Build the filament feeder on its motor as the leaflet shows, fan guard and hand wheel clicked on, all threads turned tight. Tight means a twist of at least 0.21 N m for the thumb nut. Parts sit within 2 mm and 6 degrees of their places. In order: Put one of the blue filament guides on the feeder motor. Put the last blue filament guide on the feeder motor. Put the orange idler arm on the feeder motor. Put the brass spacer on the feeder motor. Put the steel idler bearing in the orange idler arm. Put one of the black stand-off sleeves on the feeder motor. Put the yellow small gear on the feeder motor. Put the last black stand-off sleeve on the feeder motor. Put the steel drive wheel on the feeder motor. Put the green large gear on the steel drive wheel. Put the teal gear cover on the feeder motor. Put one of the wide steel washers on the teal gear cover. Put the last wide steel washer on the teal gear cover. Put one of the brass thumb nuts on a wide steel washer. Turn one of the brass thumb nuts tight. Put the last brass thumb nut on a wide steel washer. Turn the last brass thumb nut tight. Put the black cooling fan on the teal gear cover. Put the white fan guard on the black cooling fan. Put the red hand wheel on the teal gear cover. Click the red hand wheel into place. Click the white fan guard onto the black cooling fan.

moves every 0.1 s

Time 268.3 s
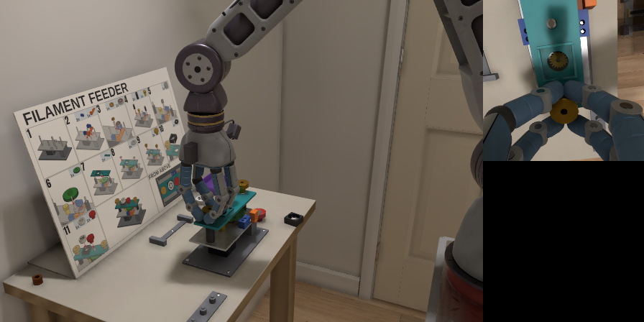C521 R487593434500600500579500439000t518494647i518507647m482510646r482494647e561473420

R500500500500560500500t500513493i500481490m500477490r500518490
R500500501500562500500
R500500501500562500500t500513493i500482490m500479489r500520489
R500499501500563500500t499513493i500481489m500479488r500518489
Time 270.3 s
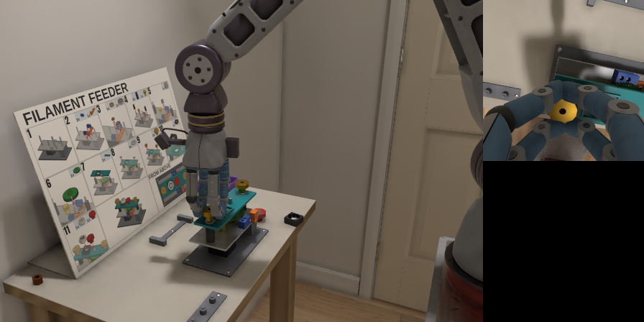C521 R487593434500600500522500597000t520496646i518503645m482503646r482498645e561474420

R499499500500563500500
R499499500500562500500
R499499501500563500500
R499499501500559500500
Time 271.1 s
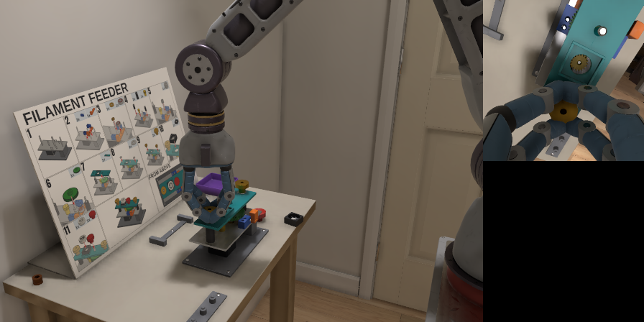C521 R487594434500600499600500500000t520497645i518503645m482504646r482498645e561474420

hold
R500499501500497500500
R500499501500494500500t499508495i500488493m500485491r500512493
R499499501501488500500t499496499i500503499m500501497r500497499
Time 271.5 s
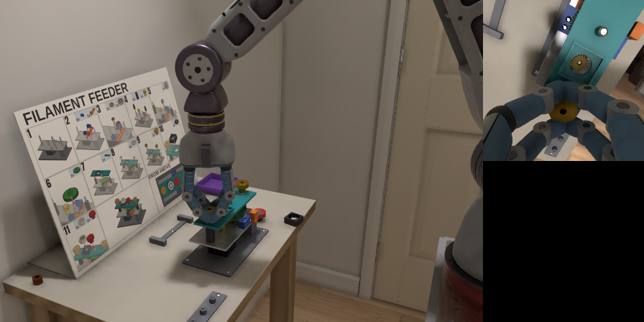C521 R487594434500600499600500503000t520497645i518503645m482503646r482498645e561474420

R499499501501480500500t499487501i500513501m500512500r500487501
R499499501500463501500t499485502i500515502m500515501r500485502
R500499501500447500500t499487502i500514502m500515502r500485502
R501500500500439500500t500496501i500507502m500511502r500492502
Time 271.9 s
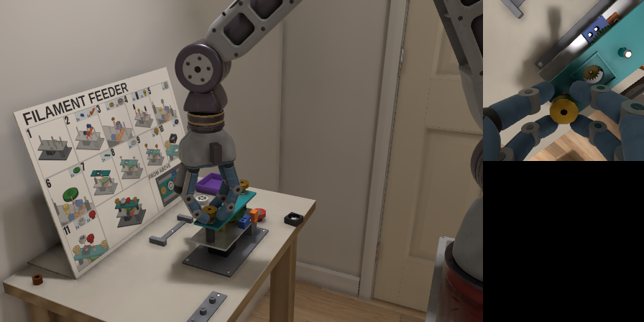C521 R487593434500600500587500549017t519483646i518516646m482516646r482484646e561474420

R500500500500437500500i500502501m500503501r500498501
R500500500499438500500t500502500i500499500m500498500r500501500
R500500500500438500500
R500500500500438501500
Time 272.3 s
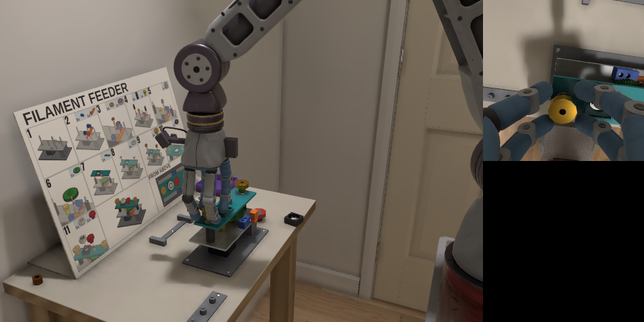C521 R487593434501600500518500598019t519483647i518518647m482518647r482482647e560474420

R500500500500437501500i500499500r500501500
R500500500500437500500
R500500500500438500500
R500500500500438500500
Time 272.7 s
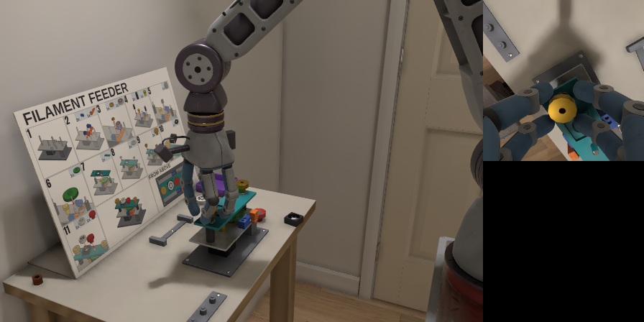C521 R487593434500600500436500576018t518483647i518517647m482517647r482483647e561473420

R500500500500438500500
R500500500500438500500
R500500500500438500500
R500500500500438500500
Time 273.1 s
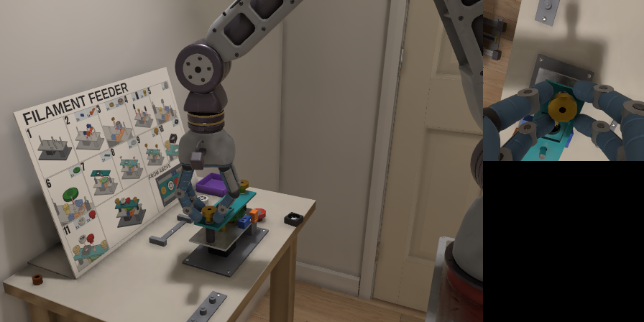C521 R487593434500600500400500500018t518483647i518517647m482517647r482483647e561473420

R500500500500437500500
R500500500500437500500
R500500500500438500500
R500500500500438500500
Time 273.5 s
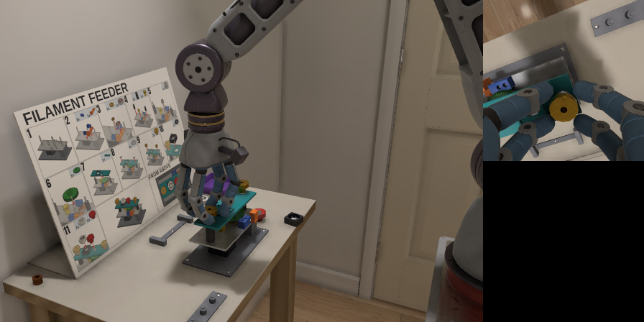C521 R487593434500600500437500422018t518483647i518517647m482517647r482483647e561473420

R500500500500438500500
R500500500500438500500
R500500500500438500500
R500500500500437500500
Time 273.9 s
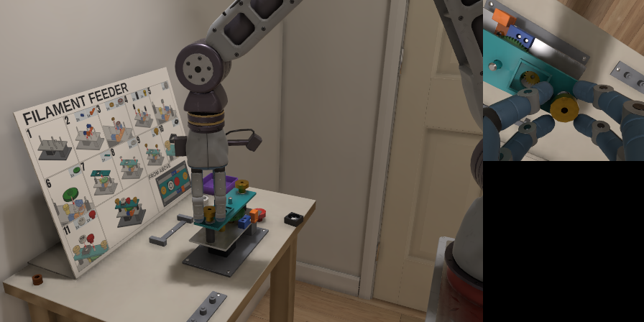C521 R487593434500600500508500400018t518483647i518517647m482517647r482483647e561473420

R500500500500437500500
R500500500500438500500
R500500500500442500500
R500500500500462500500
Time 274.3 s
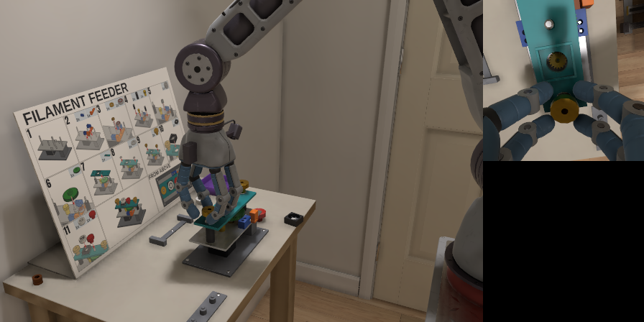C521 R487593434500600500587500451018t518483647i518517647m482517647r482483647e561474420

R500500500500484500500
hold
hold
R500500500500502500500t500502500i500498500m500498500r500502500
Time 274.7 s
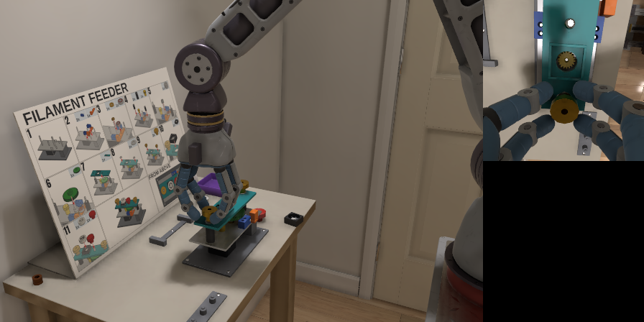C521 R487593434500600500593500464018t518483647i518517647m482517647r482483647e560474420

R501501500500503500500t500505500i500495500m500495500r500505500
R501501500500503500500i500495500r500505500
R500501500500503500500t500505500i500495500m500495500r500505500
R500500500500503500500t500505500i500495500m500495500r500505500
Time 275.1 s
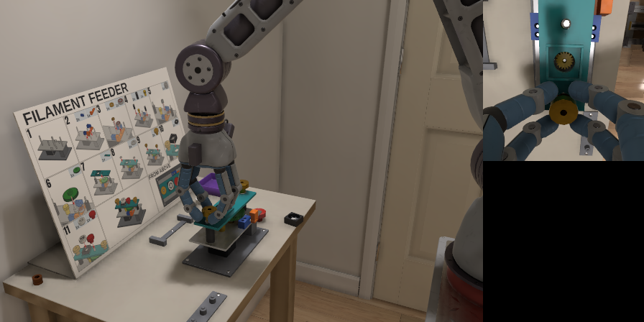C521 R487594434500600500592500460008t518488647i518512647m482513647r482488647e560474420

R500500500500504500500t500505500i500495500m500495500r500505500
R500500500500507500500t500505500i500495500m500500499r500506500
R500500500500514500500t500505500i500494500m500501500r500501500
R500500500500532500500t500505498i500492496m500490496r500509496
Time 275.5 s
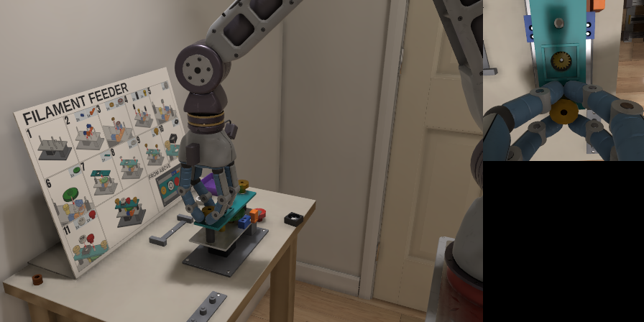C521 R487594434500600500587500450000t518494647i518508647m482512647r482492647e560474420

R500500500500550500500t500511494i500483491m500480492r500518491
R500500500500560500500t500513493i500480489m500478490r500520490
R500499500500563500500t500515492i500479489m500479490r500520489
R500499500500563500500t500514492i500481489m500477488r500521488
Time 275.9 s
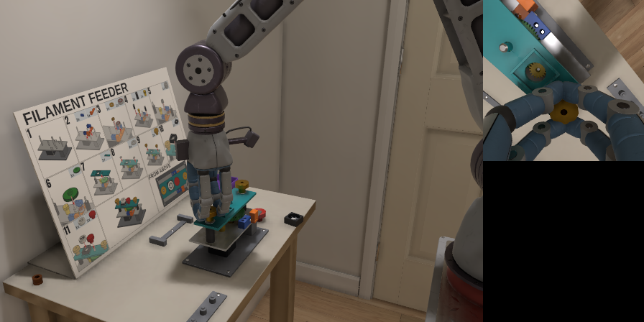C521 R487594434500600500537500407000t519496645i518503645m482505645r482498645e561474420

R500499500500563500500t499515492i500480489r500519489
R500499500500563500500
R500499500500562500500i500480488
R500499500500562499500m500478488
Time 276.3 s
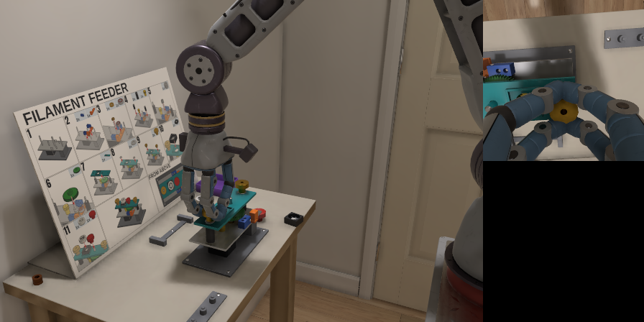C521 R487594434499600500443500418000t519496646i518503645m482505645r482499644e561473420

R500499500500563499500
R500499501500563500500
R500499501500563500500
R500499500500563500500
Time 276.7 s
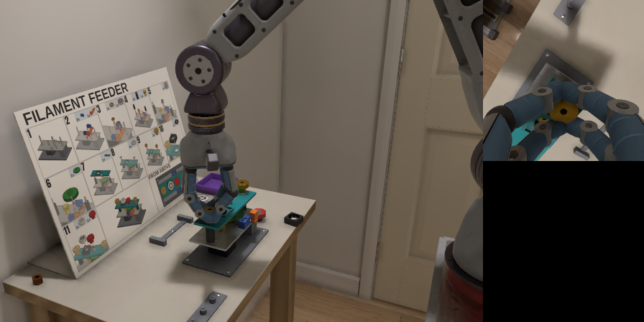C521 R487594434500600500400500492000t519496646i518502645m482505646r482499644e561474420

R500499500500563500500
R500499500500562500500
R500499501500562499500
R500499501500563499500
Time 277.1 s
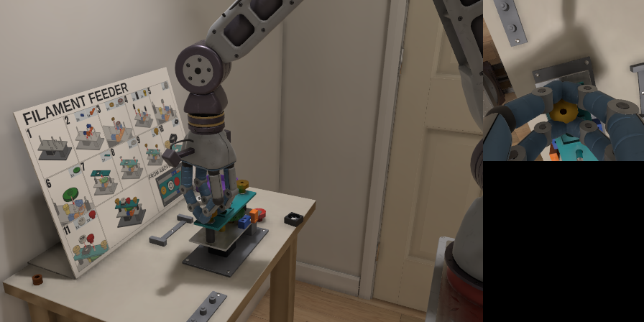C521 R487594434500600500423500564000t519495646i518502645m482505646r482499644e560474420

R500499500500563500500
R500499500501563500500
R500499500501563500500
R500499500500563500500
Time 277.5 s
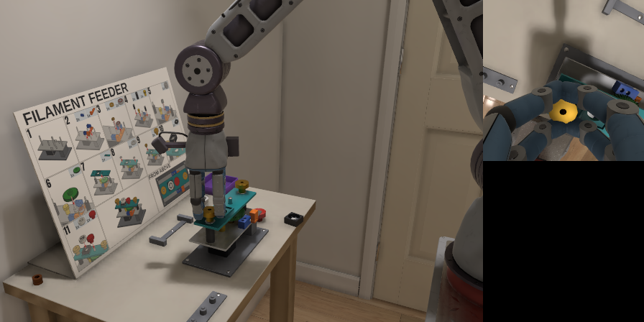C521 R487594434500600500512500599000t519495646i518502645m482505645r482499644e560474420

R500499500500562500500
R500499501500562500500
R500499500500563500500
R500499500500563500500
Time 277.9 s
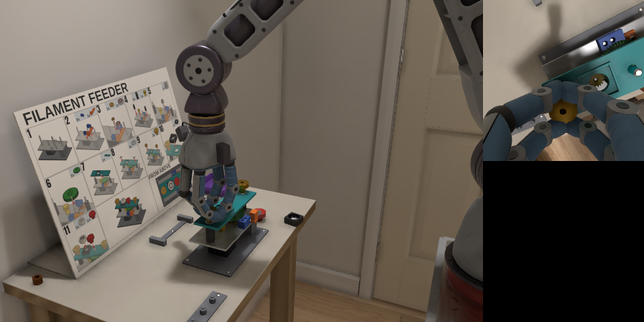C521 R487594434500600500584500554000t519495646i518502645m482505646r482499644e561474420

R500499501500559499500
R500499501500538499500
R500499501500515500500
hold
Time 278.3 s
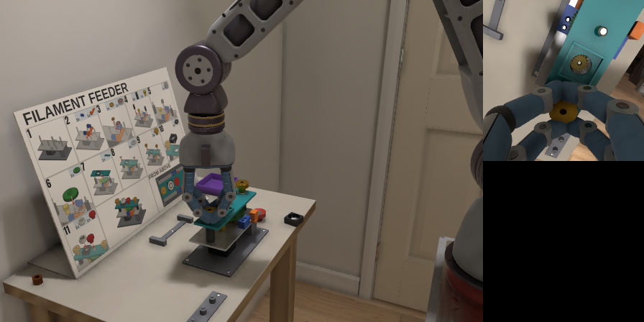C521 R487594434500600499600500501000t519495646i518502644m482505646r482499644e560474420

R500499501500500500500
hold
R500499501500499500500i500481489
R500499501500493500500t499508495i500490494m500488493r500509494
R500499501500485500500t499492499i500509500m500506499r500491500
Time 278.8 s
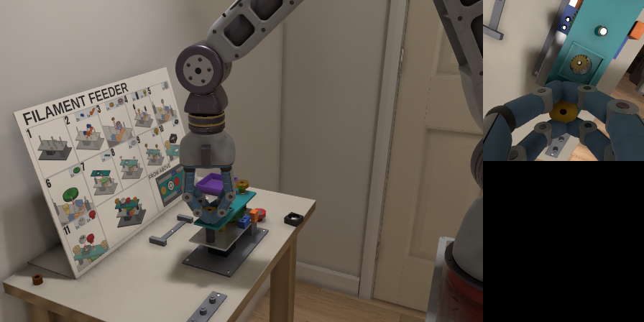C521 R487594434500600499600500503000t519495646i518502644m482504645r482499644e560474420

R500499501500472500500t499480501i500522502m500519501r500477502
R500498501500460500500t499477502i500525503m500523502r500475503
R500499500500449500500i500521502m500521502r500477502
R500500500500443501500t500495500i500508501m500509501r500491501
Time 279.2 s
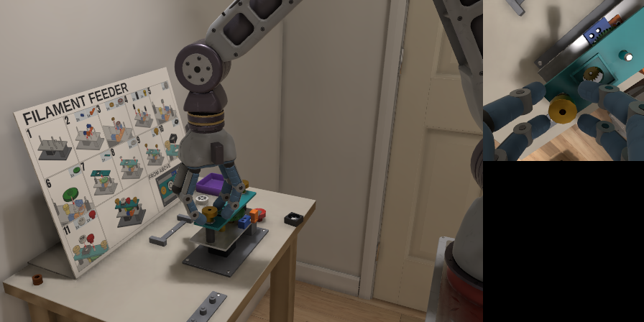C521 R487593434500600500586500552034t518474647i518524647m482524647r482475647e560474420

R500501500500439501500i500501500m500502500r500499500
R500500500500439500500t500501500m500498500
R500500499500439500500t500501500
R500500500500439500500
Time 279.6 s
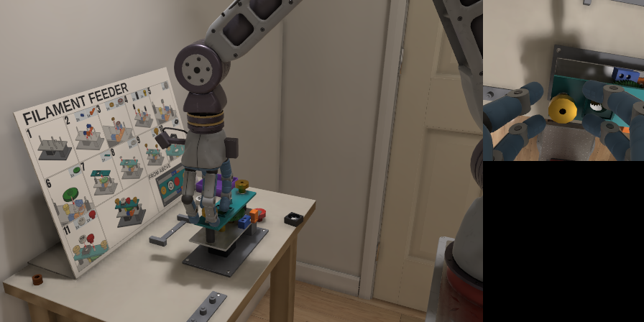C521 R487593434500600500517500599036t518474647i518526647m482526647r482474647e560474420

R500500500500438500500
R500500500500438500500
R500500500499439500500
R500500500499439500500
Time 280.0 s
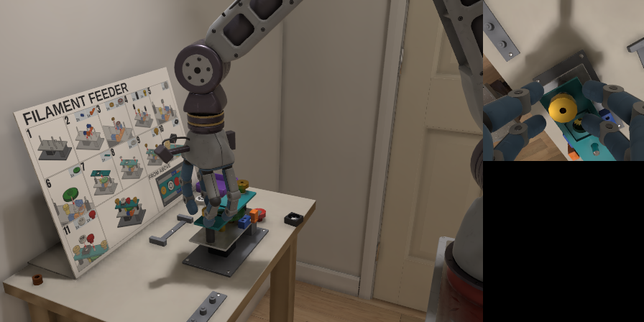C521 R487593434500600500444500583036t518474647i518526647m482526647r482474647e560474420

R500500500500439500500
R500500500500439501500
R500500500500439501500
R500500500500439500500
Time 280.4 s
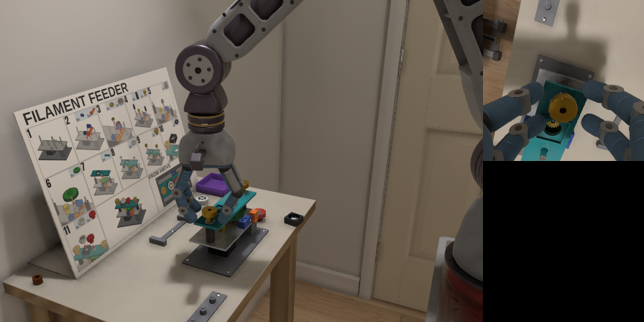C521 R487594434500600500400500501036t518474647i518526647m482526647r482474647e561473420

R500500500500438500500
R500500500500438500500
R500500500500439500500
R500500500500439500500
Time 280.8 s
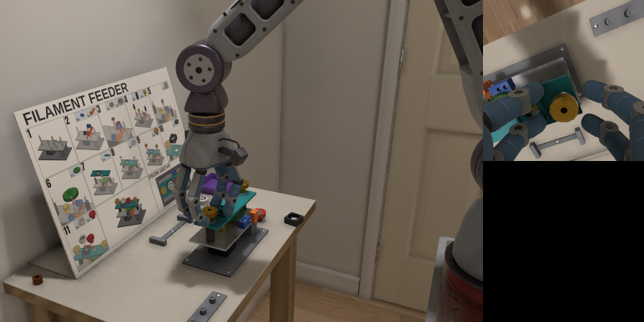C521 R487593434500600500435500424036t518474647i518526647m482526647r482474647e561473420

R497500500500439501500
R495500499500439502500
R494500497500439503500
R495499494500438503500
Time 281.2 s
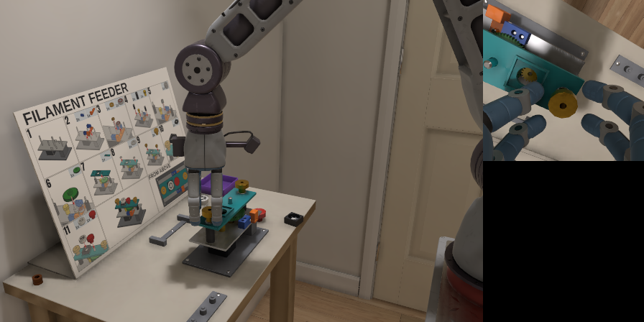C521 R485594434498600499515500401036t518474647i518526647m482526647r482474647e560474420

R497499492499438502500
R499500491499443502500
R500500494499463501500
hold
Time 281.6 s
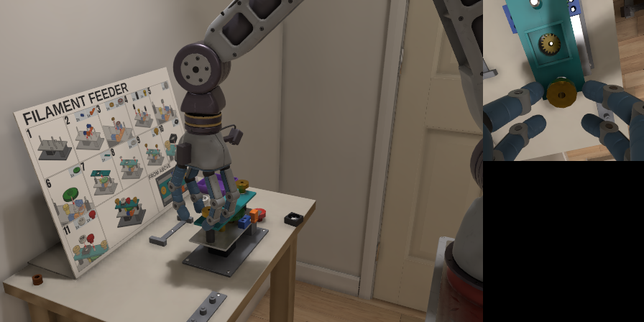C521 R485593430497600496578500438036t518474647i518526647m482526647r482474647e560474420

R500500500500497500500
R500500500
hold
R499500500500502500500
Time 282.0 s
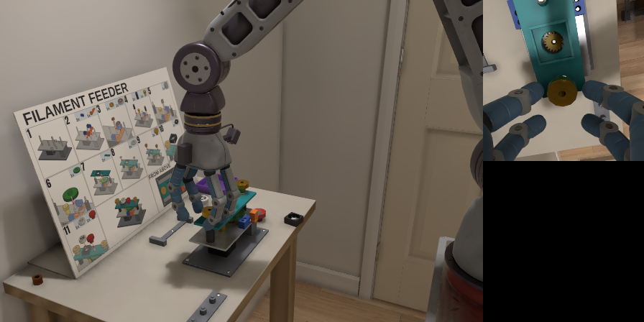C521 R485593430497600496580500440036t518474647i518526647m482526647r482474647e560474420

R499500501500510500500
R498500503500517500500
R498500502500514500500
R499500501
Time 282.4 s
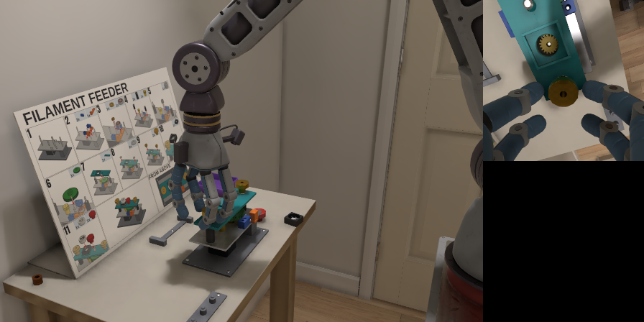C521 R484593431496600497569500427036t518474647i518526647m482526647r482474647e560474420

hold
hold
Rt500504500i500496500m500496500r500504500
Rt500507500i500493500m500493500r500508500
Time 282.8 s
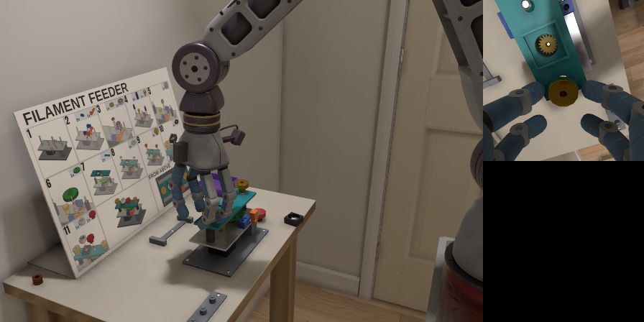C521 R484593431496600497568500427034t518475647i518525647m482525647r482475647e560474420

Rt500510500i500490500m500490500r500510500
Rt500503500i500495500m500495500r500505500
Rt500514494i500479491m500480491r500520491
Rt500532481i500455471m500459472r500542472
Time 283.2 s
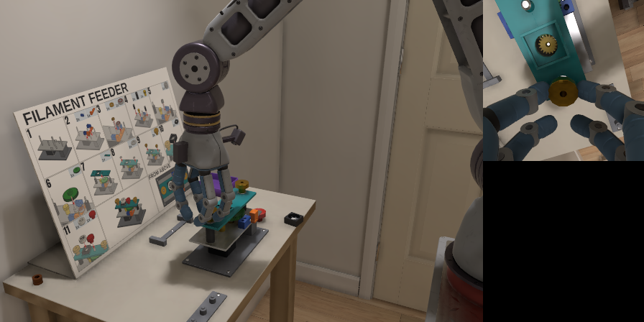C521 R484593431496600497568500427022t518481647i518519647m482514645r482486646e560474420

Rt500545466i500443447m500448450r500552450
Rt500544466i500443446m500457459r500543458
Rt500545466i500442446m500457460r500543459
Rt500544467
Ri500442446
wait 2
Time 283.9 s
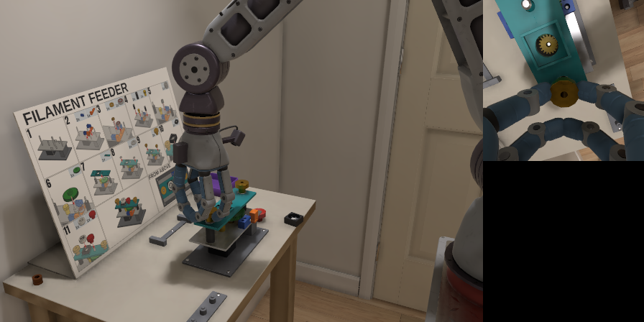C521 R484593431496600497568500427019t518484645i518518646m482504640r482495640e560474420

R500499500500507500500
R499499501500515500500
R498499503500528500500
R498499505500539500500
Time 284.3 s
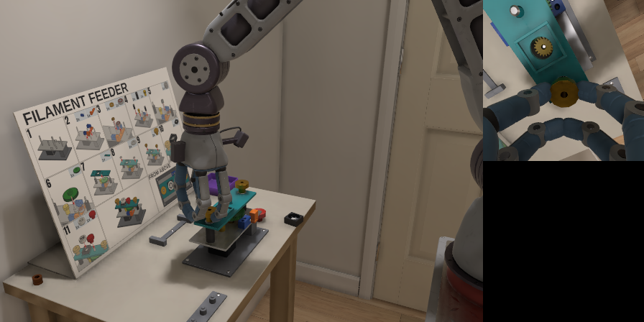C521 R483594432495600497552500415019t518484645i518518646m482504640r482495640e560474420

R498499506500546500500
R499499506500547500500
R500499506500547499500
R501499506500546499500
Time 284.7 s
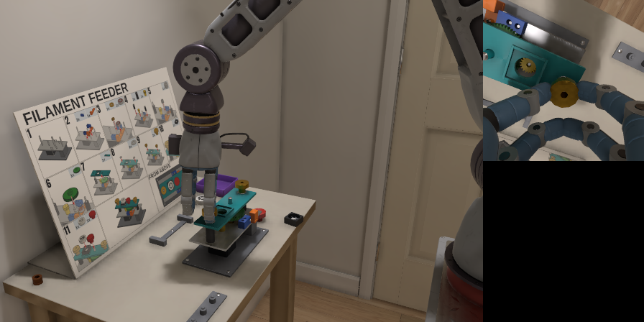C521 R483594435495600500491500400019t518484645i518518646m482504640r482495640e560474420

R502499506500546500500
R503498506501547500500
R503498505501547500500
R504499504500546499500
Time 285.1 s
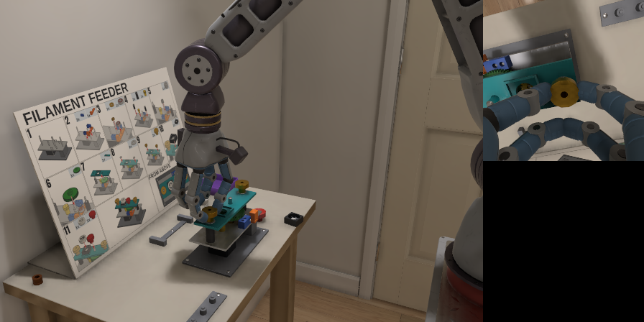C521 R484594437496600503438500421019t518484645i518518646m482504640r482495640e560474420

R505498504500546500500
R505498503500546500500
R506498502500546500500
R506498501500546500500
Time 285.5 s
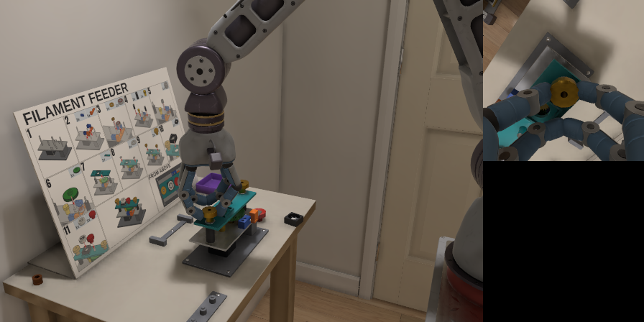C521 R486594438498600505403500474019t518484645i518518646m482504640r482495640e561473421

R506498500500546500500
R505498499500546499500
R505498498500546499500
R505498498500543500500
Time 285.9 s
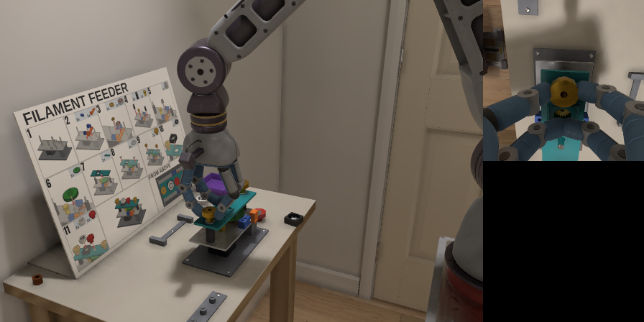C521 R489594438502600505408500538019t518484645i518518645m482504640r482495640e561473420

R503498499500528501500
R501498500499512500500
hold
hold
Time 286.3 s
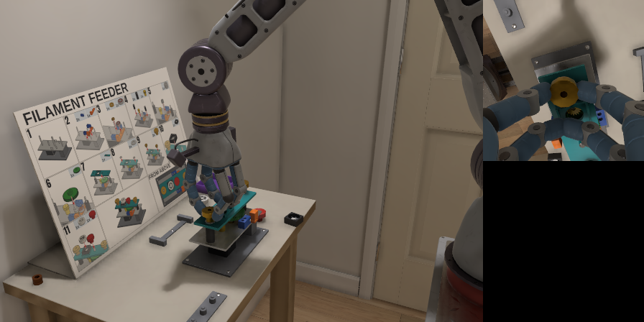C521 R490594437504600504425500566019t518484645i518518645m482504640r482495640e561473420

R501498499500514500500
R502498497500529500500
R502498496500537500500
R502498496500538500500
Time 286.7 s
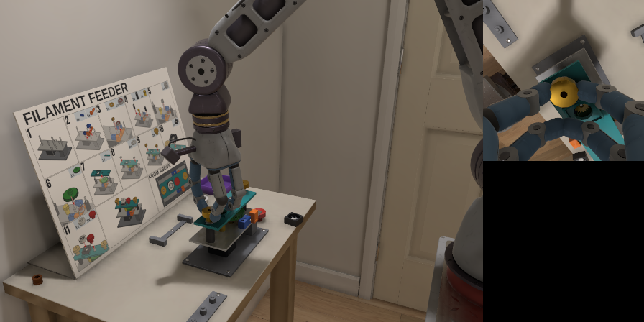C521 R491594436505600503450500587019t518484645i518518645m482504640r482495640e561473420

R502498496500538500500
R501498496500537500500
R500498496500534500500
R500498496500531500500
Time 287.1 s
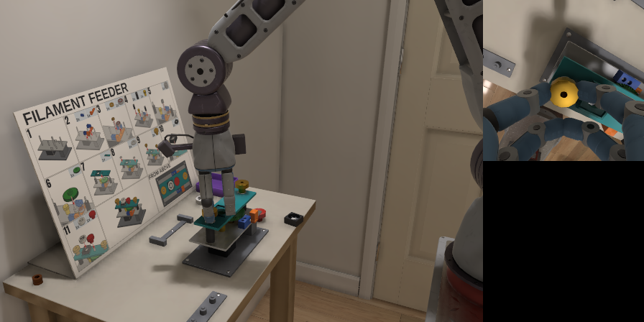C521 R491594434506600501494500600019t518484645i518518645m482504640r482495640e561473420

R500498497500529501500
R499498497500529501500
R499498497500529500500
R499498497500527500500
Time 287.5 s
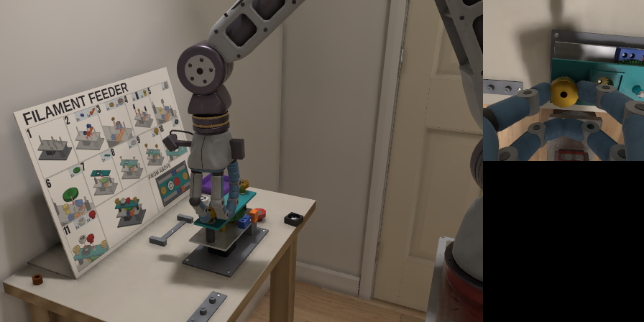C521 R491594432505600498539500592019t518484645i518518645m482504640r482495640e561473420

R499498499500517500500
R500498500
hold
hold
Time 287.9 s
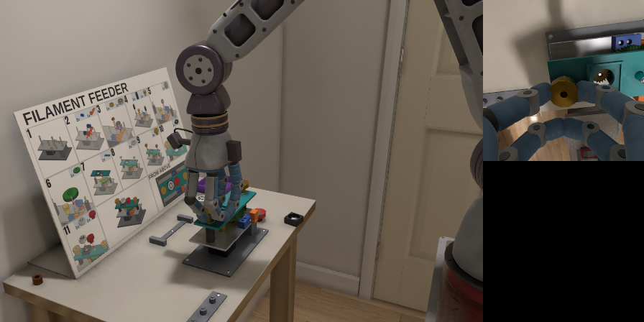C521 R491594432505600497553499585019t518484645i518518645m482504640r482495640e561473420

R501498501500502501500
R500498500500505501500
R500498499500513500500
R499498498500522500500
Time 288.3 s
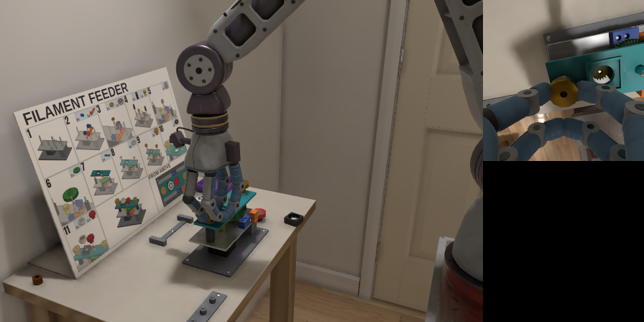C521 R490594431505600497563500578019t518484645i518518645m482504640r482495640e561473420

R498498498500527500500
R498498498500528500500
R497498498500528500500
R497498498500527500500
